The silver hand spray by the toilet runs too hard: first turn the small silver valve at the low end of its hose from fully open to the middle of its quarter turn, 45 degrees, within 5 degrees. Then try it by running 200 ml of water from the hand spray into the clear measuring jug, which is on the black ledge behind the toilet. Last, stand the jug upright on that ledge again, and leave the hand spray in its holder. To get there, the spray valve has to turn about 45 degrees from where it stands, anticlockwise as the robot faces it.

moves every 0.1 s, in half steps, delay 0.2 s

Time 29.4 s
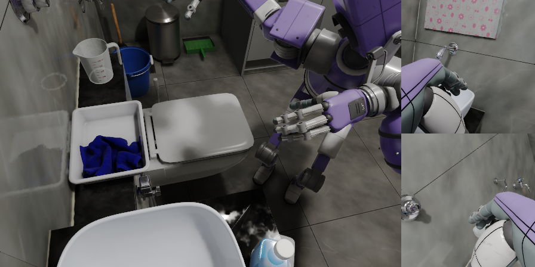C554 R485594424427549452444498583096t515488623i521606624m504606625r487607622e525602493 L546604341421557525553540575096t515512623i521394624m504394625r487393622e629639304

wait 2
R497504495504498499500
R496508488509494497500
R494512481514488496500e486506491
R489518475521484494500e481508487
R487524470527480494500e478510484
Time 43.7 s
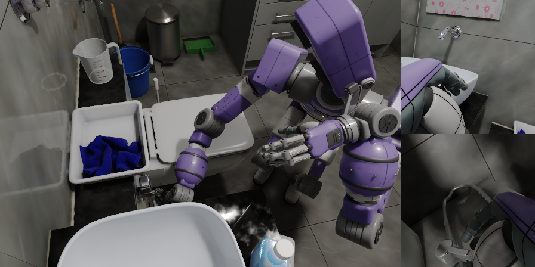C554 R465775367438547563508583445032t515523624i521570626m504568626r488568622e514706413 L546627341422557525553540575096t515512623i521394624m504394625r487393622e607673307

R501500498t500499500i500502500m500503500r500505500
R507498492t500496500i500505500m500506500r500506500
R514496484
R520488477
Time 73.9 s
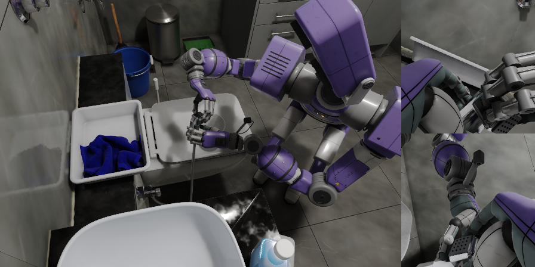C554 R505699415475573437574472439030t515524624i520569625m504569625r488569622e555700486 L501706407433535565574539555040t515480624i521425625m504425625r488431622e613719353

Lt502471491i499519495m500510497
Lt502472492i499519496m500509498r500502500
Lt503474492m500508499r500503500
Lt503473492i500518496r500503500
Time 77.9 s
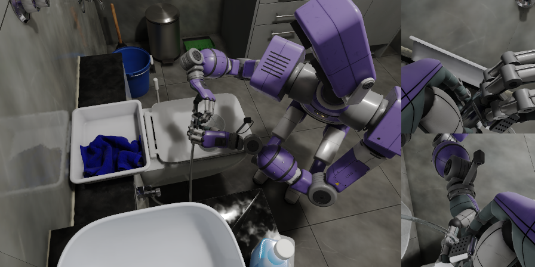C554 R505699415475573437574472439030t514524624i520568625m503569625r488569621e555700486 L501706407433536565574539555029t515475624i521431625m504432624r488435622e613719352

hold
hold
Lm501506498
hold
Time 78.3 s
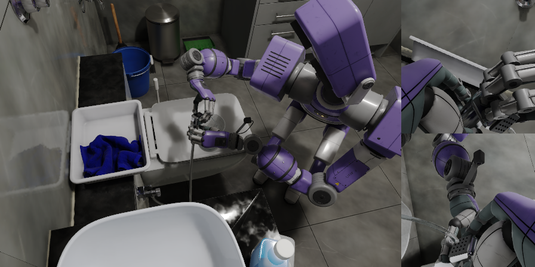C554 R505699415475573437574472439030t514524624i520568625m503569625r488569621e555700486 L501706407433536565574539555029t515475624i521431625m504432624r488435622e613719352

hold
hold
Lt502473491i499517495m500506499
Lt501487497i499508498m500503499
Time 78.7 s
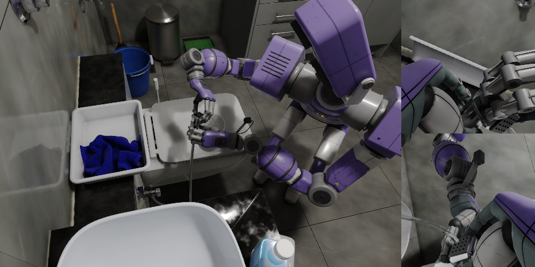C554 R505699415475573437574472439030t514524624i520568625m503569625r488569621e555700486 L501706407433536565574539555029t515475624i521431625m504432624r488435622e613719352

Lt500501500i501500500m500500499
Li500499500m500499500r500499500
Lt500500499i500499500m500499500r500498500
Lt500498499i500500499m500500499r500497500
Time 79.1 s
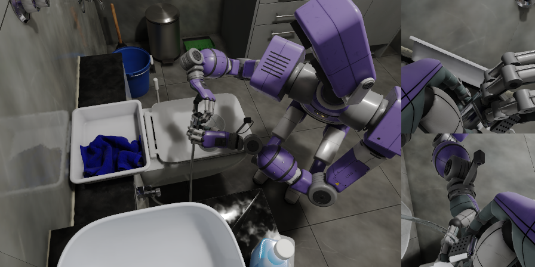C554 R505699415475573437574472439030t516524624i520569625m503569625r488568621e555700486 L501706407433536565574539555038t516480624i522427626m504428625r488435622e613719352

Lt500499499i500500499m500500499r500496500
Lt500505500i500494499m500493499r500488500
Rt502539483i500477492 Lt500509501i500490500m500489500r500487500
Lt499510500i500490500r500488500
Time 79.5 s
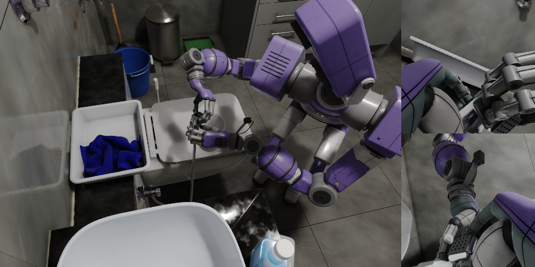C554 R505699415475573437574472439030t518524624i520569625m503568625r488567621e555700486 L501706407433536565574539555043t515482624i521424625m504425625r488429622e613719353

Lt500505500i500496500m500496500
Lt500501500i500501500m500501500
Lt500498500
hold
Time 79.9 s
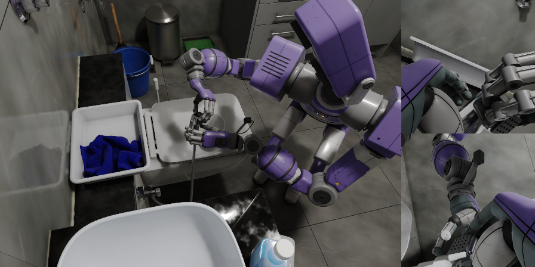C554 R505699415475573437574472439030t518524624i521569625m503568625r488567621e555700486 L501706407433535565574539555059t515491624i521416625m504416625r488417622e613719353

Rt500539484
hold
hold
L506496496t500501500i500499500m500499500r500499500
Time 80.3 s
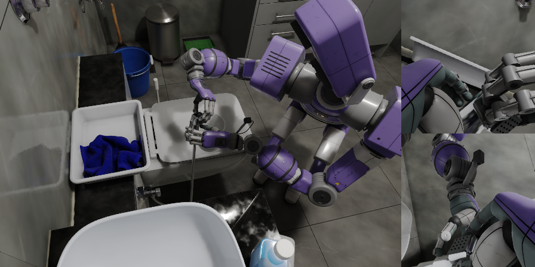C554 R505699415475573437574472439030t517524624i521569625m503568625r488567621e555700486 L501706407433535565574539555056t515489624i521418625m504418625r488417622e613719353

Rt499539483 L515492488e504496474
L525488477e509490454
L533484469e519490447
L541490465497502501500e531492449
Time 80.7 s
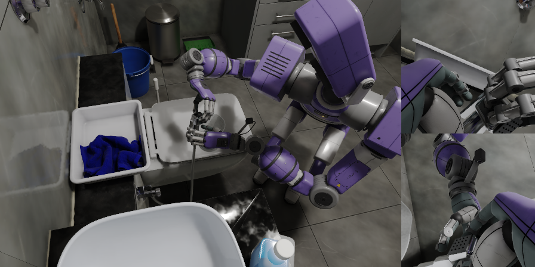C554 R505699415475573437574472439030t516524624i521569625m503568625r488568621e555701486 L504704404433536565574539555058t515490624i521417625m504417625r488416622e615718348

L545504466495506503500
L549526474490510505500
L551548479485514508500
L553568486480518508500
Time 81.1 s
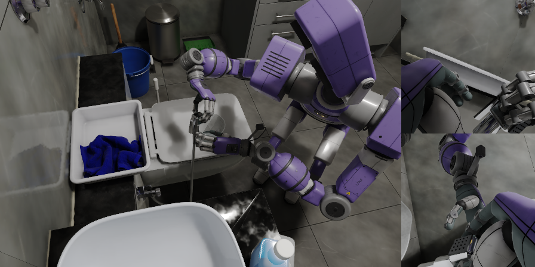C554 R505699415475573437574472439030t516524624i521569625m503568625r488568621e555700486 L513705398434537566575543551058t515490624i521417625m504417625r488416622e623717338

L554580488478522510500
L556586491477522511500
L558586492477522511500
L553580492478522510500
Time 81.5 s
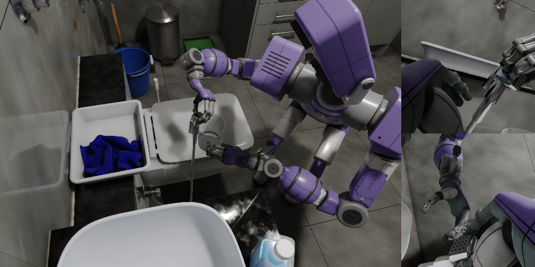C554 R505699415475573437574472439030t516524624i521569625m503568625r488568621e555700486 L525722395441543568577555532058t515490624i521417625m504417625r488416622e637719335

L547572492480520508500
L536556493485514506500
L524536497491508503500
L511516499496504501500
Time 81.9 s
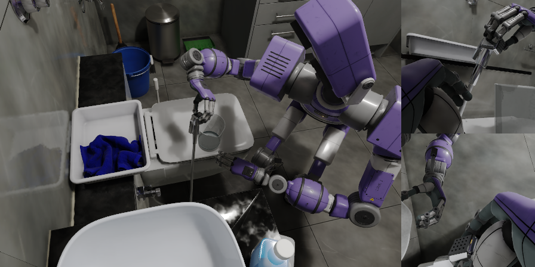C554 R505699415475573437574472439030t516524624i521569625m503568625r488568621e555700486 L535737394448549570577563513058t515490624i521417625m504417625r488416622e646720336

Rt499539484m501489496
hold
hold
hold
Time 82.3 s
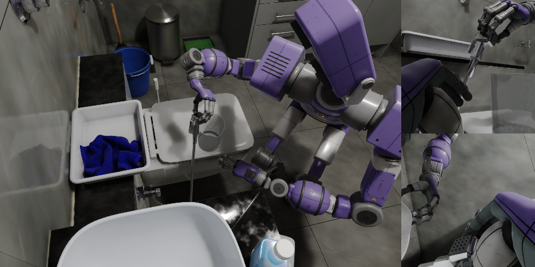C554 R505699415475573437574472439030t515524624i521569625m504569625r488569621e555700486 L537739394449550569577563511058t515490624i521417625m504417625r488416622e647720336

hold
hold
L491488501504498499500
L482474503508494496500
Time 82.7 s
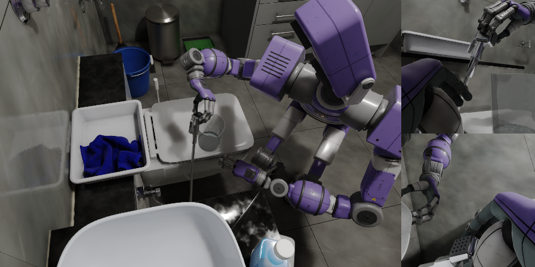C554 R505699415475573437574472439030t514524624i521568625m504569625r488569621e555700486 L536739394449550570577563511058t515490624i521417625m504417625r488416622e647720336

L467450504513488494500
L454430506520482492500
L446418510522478490500
L442412508523476489500
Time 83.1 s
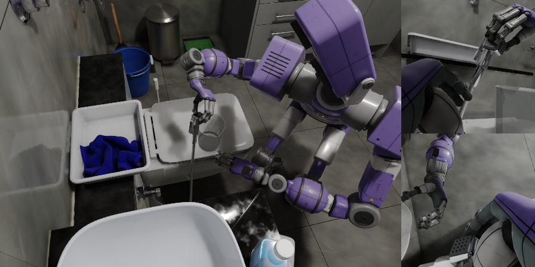C554 R505699415475573437574472439030t514524624i521568625m504569625r488569621e555700486 L528727395444545570578557526058t515490624i521417625m504417625r488416622e641719334

L442410510525476489500e433492505
Rt502539483 L442412510524478491500e430492515
L448426512520480492500e437496525
L451442515515484492500e443500534
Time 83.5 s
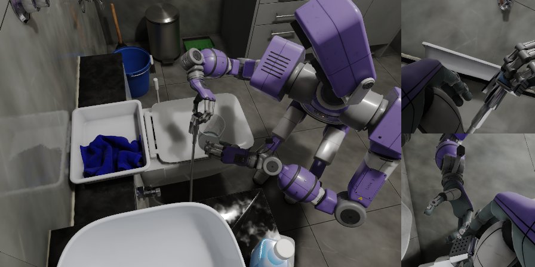C554 R505699415475573437574472439030t514524624i521568625m504569625r488569621e555700486 L517710396437538567576546545058t515490624i521417625m504417625r488416622e628717335

L458470518510490495500e455502536
L465494522505496497500e470504534
L471508524e476504534
L475512525e475500523
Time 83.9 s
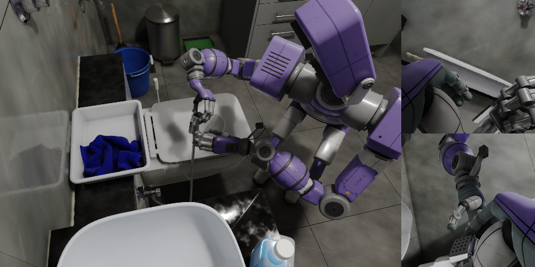C554 R505699415475573437574472439030t514524624i521568625m504569625r488569621e555700486 L507703401433536565574539555058t515490624i521417625m504417625r488416622e618717342

L475514525e472494514
L477514524e472490508
L482510517e478490503
L490506511e485492501
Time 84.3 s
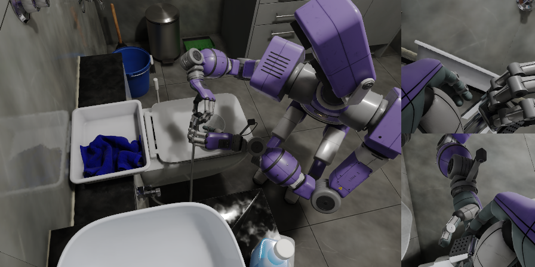C554 R505699415475573437574472439030t514524624i521568625m504569625r488569621e555700486 L502705405433536565574539555058t515490624i521417625m504417625r488416622e612716346

L494502504e492494499
Le498498499
hold
Rt503539483
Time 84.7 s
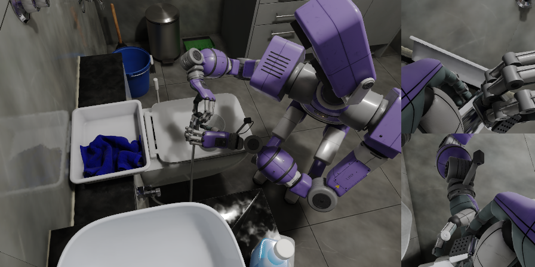C554 R505699415475573437574472439030t514524624i521568625m504569625r488569621e555700486 L501706407433536565574539555058t515490624i521417625m504417625r488416622e610715346

Lt500496500i500503500m500502500r500503500
Lt500494500i500505500m500504500r500505500
Li500505500m500504500r500505500
Lt500495500i500505500m500504500r500505500
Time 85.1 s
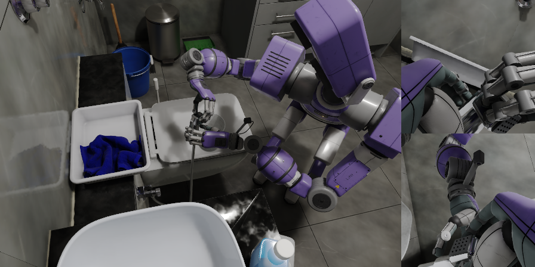C554 R505699415475573437574472439030t514524624i521568625m504569625r488569621e555700486 L501706407433536565574539555051t515486624i521420625m504419625r488420622e610715346

Lt500496500i500505500m500504500r500505500
Lt500496500i500505500m500504500r500505500
Lt500497500i500502500m500504500r500505500
Lt500497500i500499500m500504500r500505500
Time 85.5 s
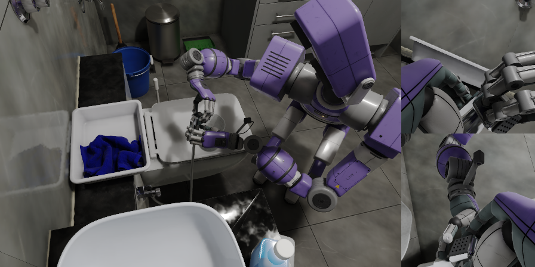C554 R505699415475573437574472439030t515524624i521568625m504569625r488569621e555700486 L501706407433536565574539555042t515482624i521425625m504424625r488426622e610715346

Lt500501500m500504500r500505500
Lt500495499i500504499m500501500r500502500
Lt501483497i499511498m500504499
Lt502472493i499517497m500507498
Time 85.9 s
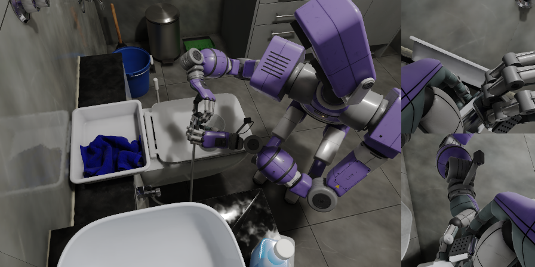C554 R505699415475573437574472439030t515524624i521568625m504569625r488569621e555700486 L501706407433536565574539555042t515481624i521424625m504426625r488431622e610715346

Lt502470491i499518496m500509497
L500500500500498500500t503471491i499519496m500509498r500501500
Lt503473491i500518495m500508498r500503500
Li500519495m500508498r500504500
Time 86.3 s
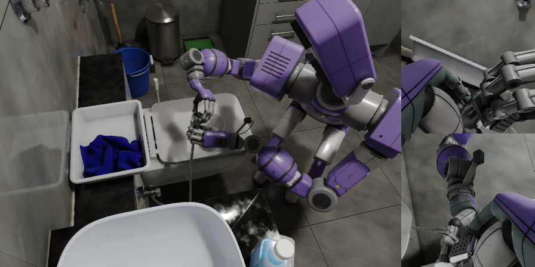C554 R505699415475573437574472439030t514524624i521568625m504569625r488569621e555700486 L501706407433536565574539555030t515474623i521429625m504430624r488430622e610716347

Lt503473491
Li499518495m500507498
hold
Rt505539484r501495499
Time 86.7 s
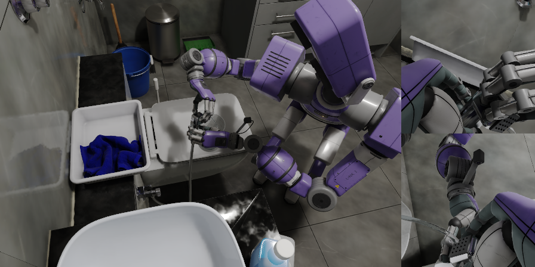C554 R505699415475573437574472439030t513524624i521568625m504569625r488569621e555701486 L501706407433536565574539555029t515474624i522430625m504431624r488434622e610716347

hold
hold
Lt503479494i499513497m500505499
Lt501493498i500504499m500502499
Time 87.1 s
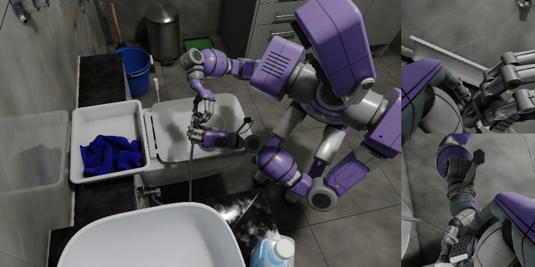C554 R505699415475573437574472439030t514524624i521568625m504569625r488569621e555701486 L501706407433536565574539555029t515475624i521430625m504431624r488434622e610716347

Lt500501500i500499500m500499500r500499500
Lt500501500i500499500m500499500r500498500
Lt500499500i500499500m500499500r500497500
Lt500498499m500500499r500497500
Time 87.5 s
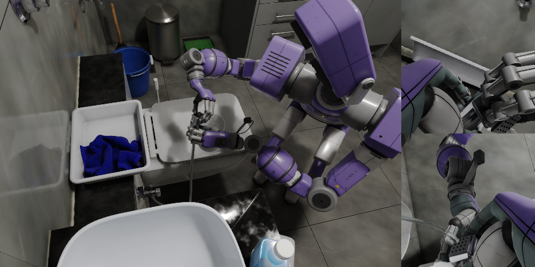C554 R505699415475573437574472439030t515524624i521568625m504569625r488569622e555700486 L501706407433536565574539555039t515480624i521426625m504427625r488433622e610716347

Lt499503499i500497499m500497499r500493500
Lt499509500i500490500m500490500r500487500
Lt500510500i500489499m500489500r500487500
Lt500507500i500494500m500493500
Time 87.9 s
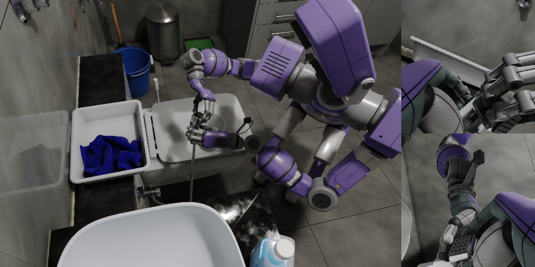C554 R505699415475573437574472439030t515524624i521568625m504569625r488569622e555700486 L501706407433536565574539555046t515483624i521422625m504423624r488426622e610716347

Lt500502500i499500500m500500501
Lm500502501
Lt500499501
Li500501500
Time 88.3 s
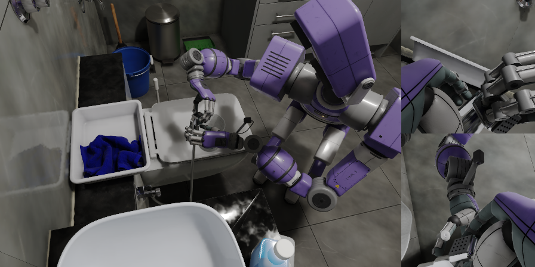C554 R505699415475573437574472439030t515524624i521568625m504569625r488569622e555700486 L501706407433536565574539555058t515490624i521417625m504417625r488417622e611716347

hold
hold
L506498494t500501500i500499500m500499500r500499500
L513494487
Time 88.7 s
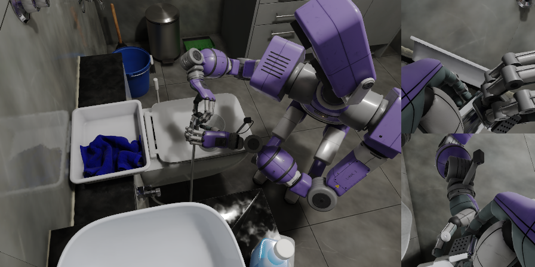C554 R505699415475573437574472439030t515524624i521568625m504569625r488569622e555700486 L501706407433536565574539555057t515489625i521417625m504417626r488417622e611716347

L523488476e515494467
L533484469e523492457
L540490467497504501500e532494454
L547502467495506503500e542496455
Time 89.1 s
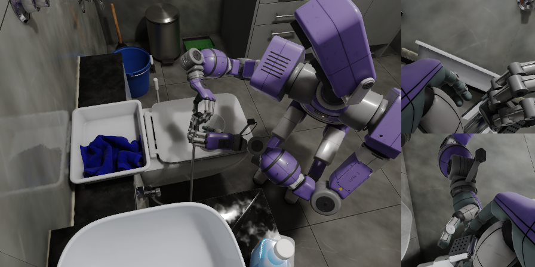C554 R505699415475573437574472439030t515524624i521568625m504569625r488569622e555700486 L505704403433536565574539555058t515490625i521416625m504416626r488416622e614715341

L549526474490510505500e551500460
L551548479485514508500e561504469
L554568484482518509500e568508480
L554578488480522510500
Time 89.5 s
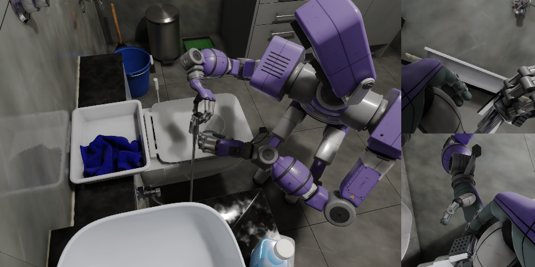C554 R505699415475573437574472439030t515524624i521568625m504569625r488569622e555701486 L516709397436538566576545547058t515490625i521416625m504416626r488416622e624715333

L555584493478522510500
L555584493475522511500
L553582492478520510500
L549574491480518508500
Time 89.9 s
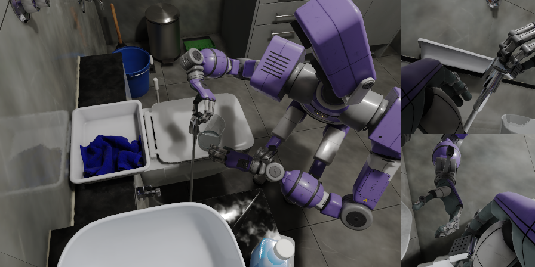C554 R505699415475573437574472439030t515524624i521568625m504569625r488569622e555700486 L528726395443545569578557527059t515490625i521416625m504416626r488416622e639718333

L535554495485514506500
L522536497490510505500
L511516499
hold
